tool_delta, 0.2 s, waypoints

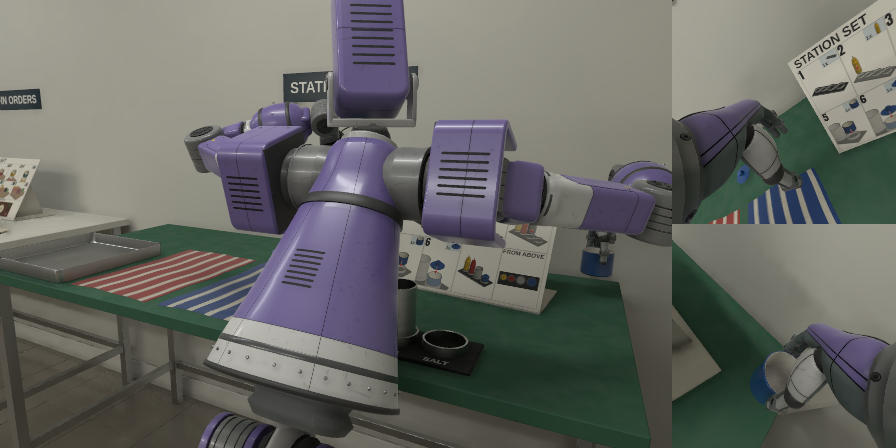R 652 299 1137, 0 100 -1, 25 1 97, 65, tips 15 6 125, 24 86 126, 6 86 125, -10 42 56. L 35 165 1240, 0 100 0, -46 0 -89, 70, tips 15 -4 125, 24 -88 126, 6 -89 126, -10 -40 66. Base. Camera 402, 0 19 98, 100 0 0

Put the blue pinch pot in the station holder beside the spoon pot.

R498453470500500506486t501517500i499491500m500490499r500500500 L500501500500500500501t500501500i500500500m500500500r500500500
